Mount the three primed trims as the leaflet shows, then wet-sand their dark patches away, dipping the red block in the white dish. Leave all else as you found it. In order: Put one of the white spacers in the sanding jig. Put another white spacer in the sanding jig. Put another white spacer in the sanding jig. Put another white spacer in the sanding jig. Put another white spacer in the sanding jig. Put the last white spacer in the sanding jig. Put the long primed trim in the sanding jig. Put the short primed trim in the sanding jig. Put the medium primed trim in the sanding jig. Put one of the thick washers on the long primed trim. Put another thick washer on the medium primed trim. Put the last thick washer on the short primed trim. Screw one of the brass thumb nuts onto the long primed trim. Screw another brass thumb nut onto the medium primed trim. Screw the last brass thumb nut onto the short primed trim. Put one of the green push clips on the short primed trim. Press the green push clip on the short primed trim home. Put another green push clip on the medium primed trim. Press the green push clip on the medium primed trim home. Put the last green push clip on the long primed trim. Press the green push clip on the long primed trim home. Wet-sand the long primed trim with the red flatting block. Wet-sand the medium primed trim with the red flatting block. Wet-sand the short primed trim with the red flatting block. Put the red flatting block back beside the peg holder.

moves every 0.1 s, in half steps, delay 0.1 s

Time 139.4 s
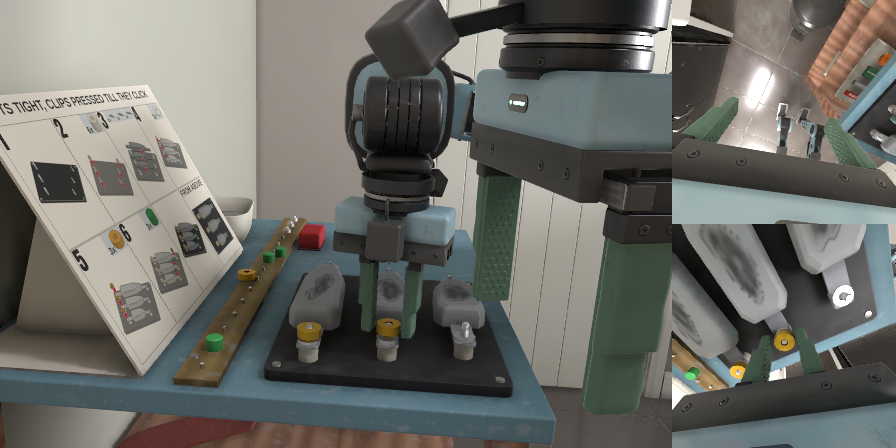C515 R514564392499600500599501487031e527513468 L526532319500600500484500599110e575499264

R500500500500392500500
R500498500500392500500
R500500500500390500500e500502500
R500500500500390500500
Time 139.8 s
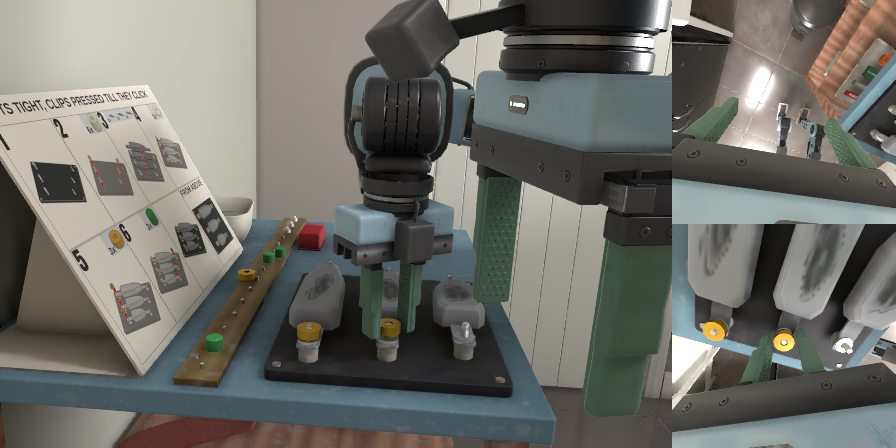C515 R514564392500600500583501556031e527514468 L526532319500600500484500599110e575499264

R500500500500392500500
R500502500500392500500
R500500500500390500500e499506498
R500500500500390500500
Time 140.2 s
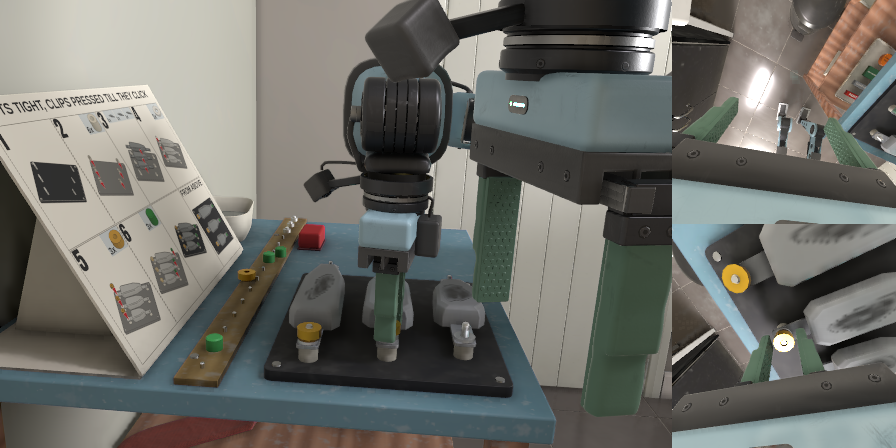C515 R514564392500600500515500599031e527516468 L526532319500600500484500599110e575499264

R500500500500392500500
R500500500500392500500e500500500
R500500500500392500500
R500498500500404500500
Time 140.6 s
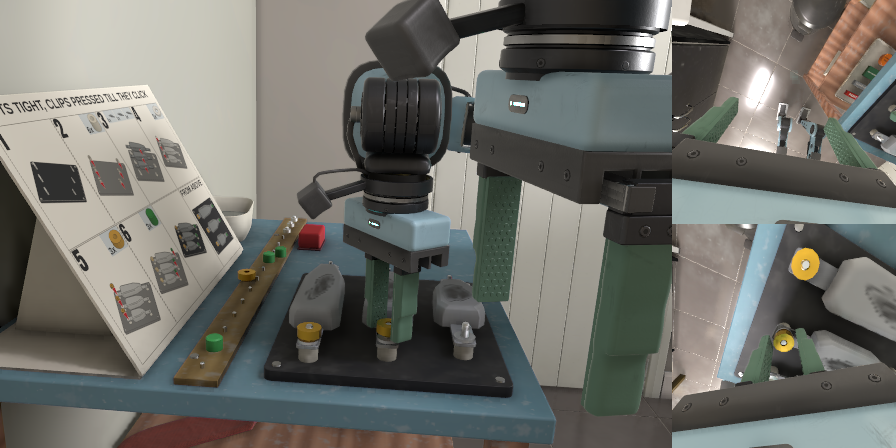C515 R514564392500600500437500578031e527517468 L526532319500600500484500599110e575499264

R500500500500426500500
R500500500500454500500
R500500500500480500500
hold
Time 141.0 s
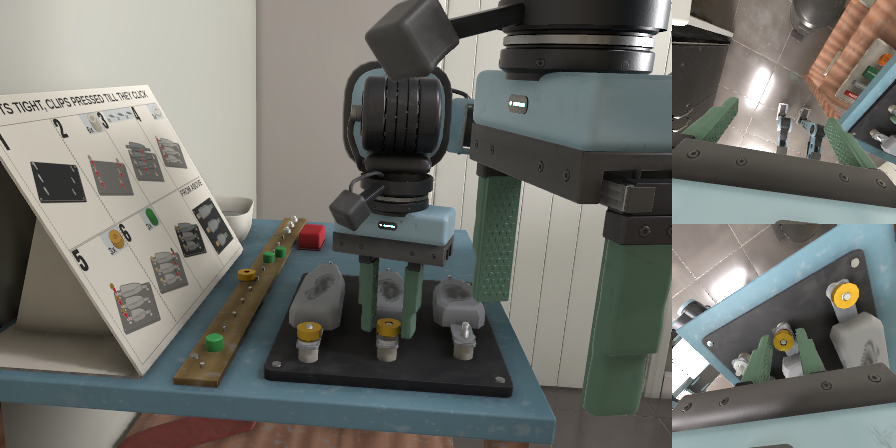C515 R514564392500600500405500532031e527518468 L526532319500600500484500599110e575499264

hold
R500502500500500500469
hold
hold
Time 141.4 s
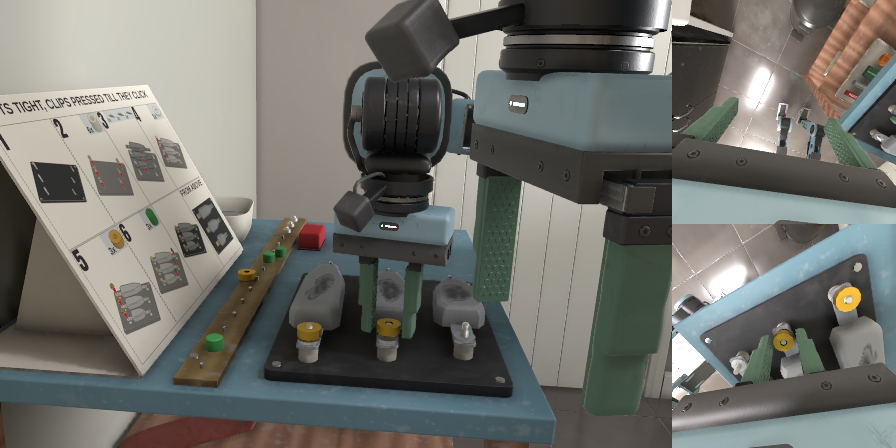C515 R514564392500600500405500530031e527518468 L526532319500600500484500599110e575499264

hold
hold
hold
hold
hold
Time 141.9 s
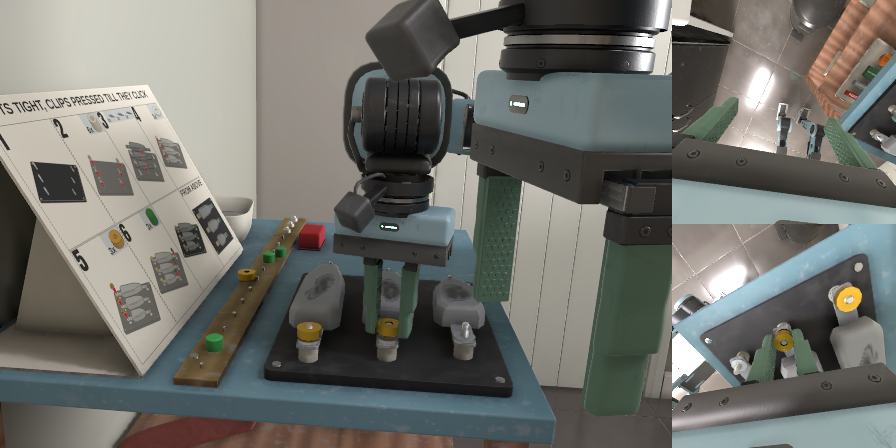C515 R514564392500600500405500530022e527518468 L526532319500600500484500599110e575499264

R500500500500518500500
R500500500500550500500e501490502
R500500500500578500500
R500500500500598500500
